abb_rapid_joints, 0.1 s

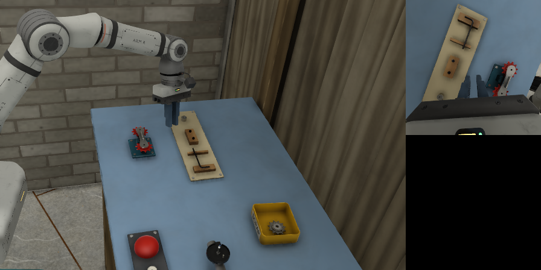R joints -31 34 79 -16 73 -93, 598 255 74, 6 -27 -96, -78 -62 12, 14. Torso joints 358. Camera 529 -864 910, 12 78 -61, 99 -6 11
MoveAbsJ [-30.9,34.2,78.7,-15.7,72.9,-93.1], vmax, fine, tool0;
g_MoveTo 13.8;
Set_torso [358.2];

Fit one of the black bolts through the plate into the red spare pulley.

MoveAbsJ [-26.9,38.4,71.8,-5.3,70.9,-111.1], vmax, fine, tool0;
